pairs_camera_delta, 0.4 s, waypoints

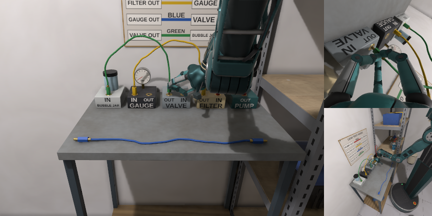R 42 -81 834, -75 26 61, -46 -87 -20, 1, tips 0 0 146, 11 6 152, -12 7 152. Base. Camera 384, 0 -90 -45

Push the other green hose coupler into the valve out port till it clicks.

position x=+0 y=+6 z=+3 rotation rx=-0.1 ry=+0.1 rz=+0.0 grip=+3 thumb thumb_x=+0 thumb_y=+5 thumb_z=-3 index index_x=-23 index_y=-13 index_z=-16 middle middle_x=+21 middle_y=-12 middle_z=-15 | base forward=+0 left=+0 turn_left=+0.0
